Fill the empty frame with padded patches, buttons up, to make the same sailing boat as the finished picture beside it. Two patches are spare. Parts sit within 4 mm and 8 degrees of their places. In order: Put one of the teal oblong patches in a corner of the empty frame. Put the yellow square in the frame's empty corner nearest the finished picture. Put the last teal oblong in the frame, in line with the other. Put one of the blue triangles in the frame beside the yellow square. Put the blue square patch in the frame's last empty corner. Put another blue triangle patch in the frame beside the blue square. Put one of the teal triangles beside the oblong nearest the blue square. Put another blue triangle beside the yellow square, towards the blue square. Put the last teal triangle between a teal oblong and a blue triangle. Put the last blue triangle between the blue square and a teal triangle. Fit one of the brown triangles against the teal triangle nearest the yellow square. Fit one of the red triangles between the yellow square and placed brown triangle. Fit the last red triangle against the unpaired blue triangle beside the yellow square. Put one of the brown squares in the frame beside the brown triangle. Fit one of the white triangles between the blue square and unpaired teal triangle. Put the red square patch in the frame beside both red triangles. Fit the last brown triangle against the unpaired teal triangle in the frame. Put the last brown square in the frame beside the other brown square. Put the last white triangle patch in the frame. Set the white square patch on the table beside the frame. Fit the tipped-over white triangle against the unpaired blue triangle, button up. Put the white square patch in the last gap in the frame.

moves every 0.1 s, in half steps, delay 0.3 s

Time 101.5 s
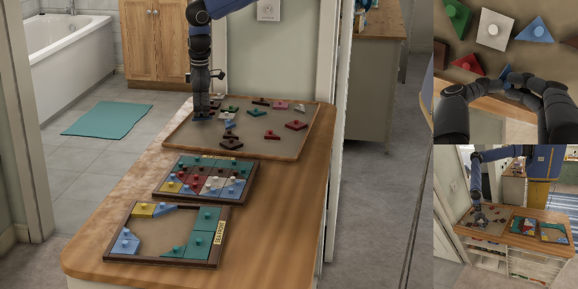C525 R484685718500600501505501400003t500485658i515511660m485509659e580551722

R474490399500494498500e473498485
R471498381500492498500e463498480
R469502375500492500500e463502476
R468504370498492500500
R470506371498492498500
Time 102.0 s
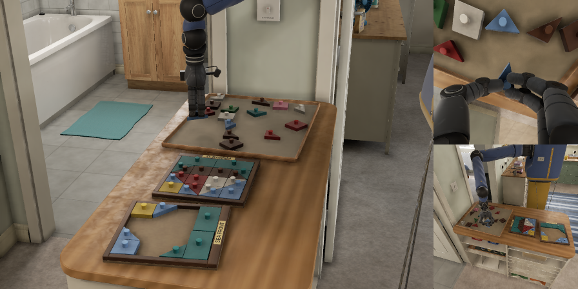C525 R479678695500600501510501401003t500485658i515511660m485509659e573547717

R468504372500492498500
R468504370500492500500
R470504371498492500500e456504462
R470502371498492500500e456502458
R468500370498492500500e454506456
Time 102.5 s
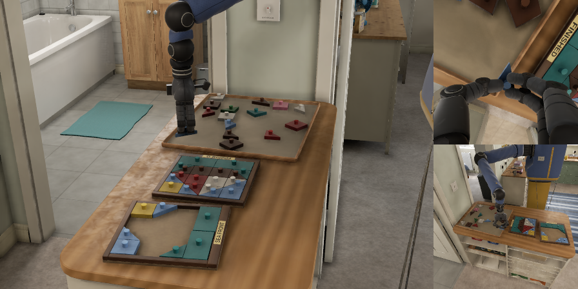C525 R471679660500600501518501402003t500485658i515511660m485509659e556550704

R470504371500492500500e454508450
R468502372500492500500
R470504371498490500500
R470506373498492500500
R468504372500492500500e461506436
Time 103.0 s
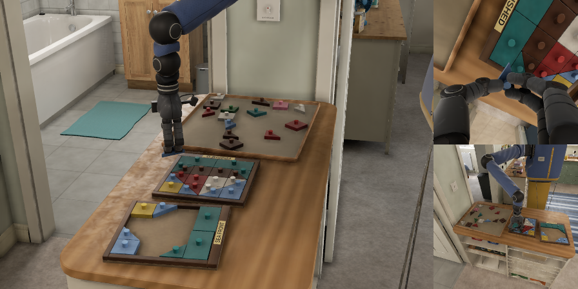C525 R464679629500600501524501403003t500485658i515511660m485509659e541550689

R468504372500492500500e459500430
R468504370500492500500
R470506373500492500500
R469506375500492502500
R471506385500492502500
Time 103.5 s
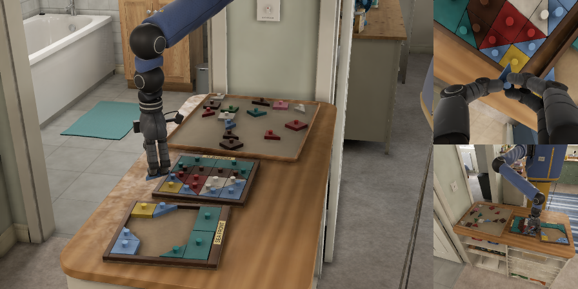C525 R455679590501600500533500405003t500485658i515511660m485509659e522553659

R474508399500494500500e481504439
R479512423500496500500e488504457
R484514445500496502500e493500478
R489514468e500502502
R495516484
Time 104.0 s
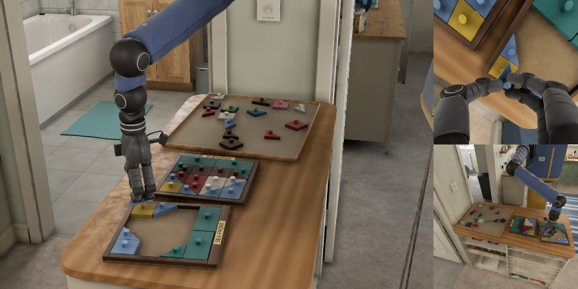C525 R448680561501600501538500408003t500485658i515511660m485509659e513556633

R496514496
hold
hold
hold
hold
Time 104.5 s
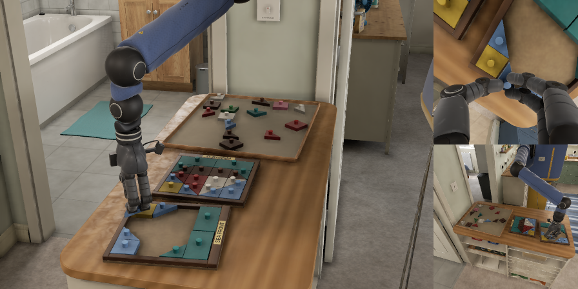C525 R447682557500600500539501408003t500485658i515511660m485509659e512558629

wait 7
R498506500
hold
hold
R496504498
hold
hold
R498512496500502498500
R498520494500504498500
R498528494500504500500
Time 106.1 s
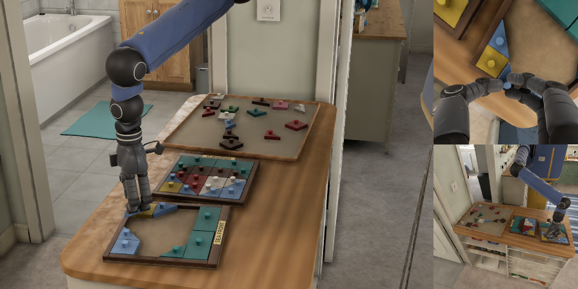C525 R447682557499600500539501408003t500485658i515511660m485509659e512558629

R498528498
R498526500
R496520500
R494516500
R494510502
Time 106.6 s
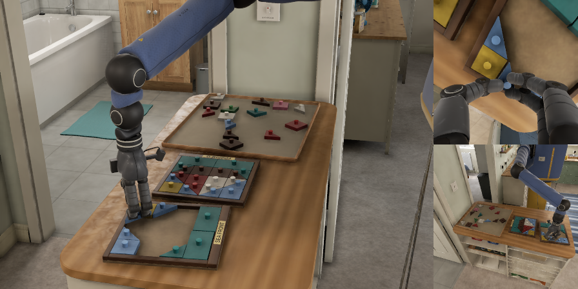C525 R448687556500600500537500407003t500485658i515511660m485509659e512562628

R496508502
R496506500
hold
hold
R498508498t500502500i500498499
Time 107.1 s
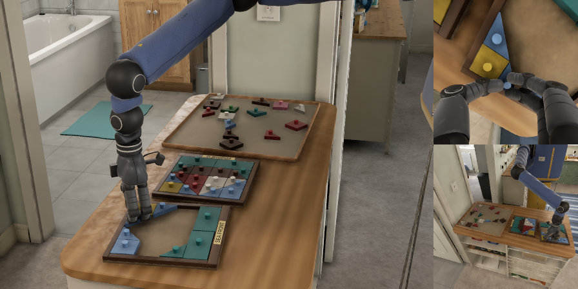C525 R447689557500600500537500407003t500485658i515511660m485509659e512563628

R498510498t500499500i500501499m500502500
R496506498t500495501i500506500m500508501
R496502498t500492502i500510501m500512501
R498496498i500509501
R498486500t500494501
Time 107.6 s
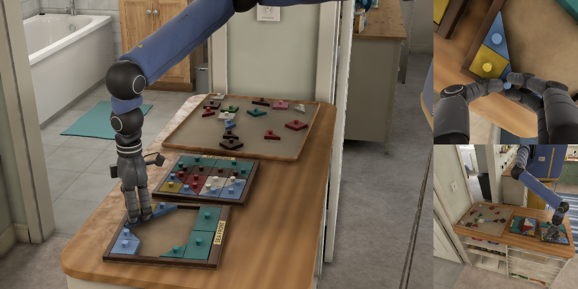C525 R447690557500600500537500407006t500483658i515512659m485512659e512563627

R498476502t500498499
R500472506t500500499
R509474522
R518478541500502498500e517472577
R529484567e528474603
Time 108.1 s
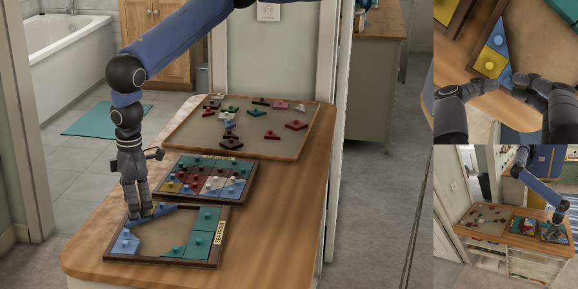C525 R447684558500600500537500407022t500476659i515521660m485521660e513560630

R540492590500502500500e539478626
R549500608500504500500e548484638
R553502614500504498500e560484641
R557506617500504498500e568490641
R553504616500504498500e570490633
